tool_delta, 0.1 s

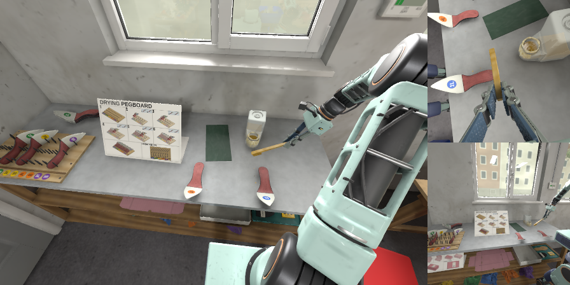R 329 582 509, -42 91 4, 11 1 99, 13. Base. Head 6 49. Camera 763, 0 75 66, 100 0 0

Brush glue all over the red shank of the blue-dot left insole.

R469473519501518499496 B500500500 E499500
